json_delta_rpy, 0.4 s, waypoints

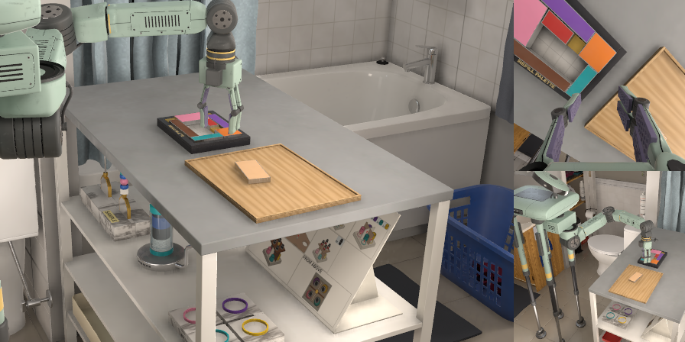R 705 206 74, 0 0 -100, 66 -75 0, 61. Base. Camera -120 -1435 745, 45 80 -39, 88 -48 4

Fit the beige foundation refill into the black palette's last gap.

{"arm": {"position": {"x": 0.8, "y": -103.0, "z": 0.0}, "rotation": {"roll": -0.3, "pitch": 0.0, "yaw": 25.8}}, "base": {"forward": -0.4, "left": -0.3, "turn_left": 0.0}}
